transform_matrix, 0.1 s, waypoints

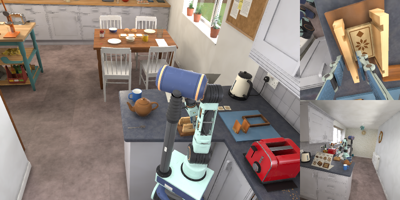R 358 160 994, 20 -20 -96, 69 73 -1, 30. Base. Camera -787 -167 2020, 69 42 -59, 56 -82 7
matrix: -0.699 0.687 0.199 0.358 0.656 0.726 -0.204 0.160 -0.285 -0.013 -0.959 0.994; gripper: 0.030
base: 0.000 0.000 0.000

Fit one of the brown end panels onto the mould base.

matrix: -0.708 0.681 0.190 0.355 0.651 0.732 -0.201 0.163 -0.276 -0.019 -0.961 1.013
base: 0.001 0.000 0.000
